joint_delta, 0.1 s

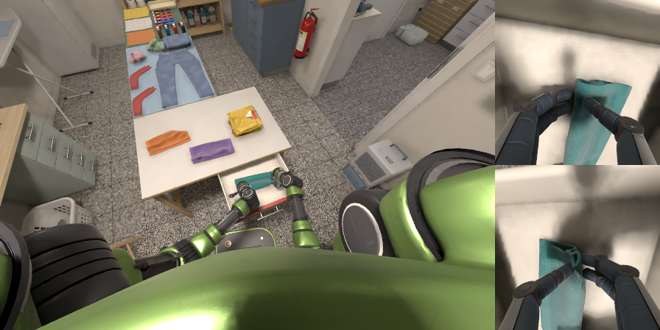R joints 9 -16 92 35 -36 133, 436 -229 742, 15 5 -99, -94 -30 -16, 9, tips 0 -13 143, 12 13 145, -12 13 145. L joints -53 -3 80 -50 -63 -95, 390 -31 741, 16 2 -99, 96 24 16, 16, tips 0 16 144, 12 -17 145, -12 -17 145. Torso joints 698. Base. Head -9 63. Camera 94 -10 1683, 45 -7 -89, -15 -99 0

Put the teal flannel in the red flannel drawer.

R498498531453454547503t500497501i500501501m500500500 L506495534540479457509t500505502i500497501m500497501 B500500500
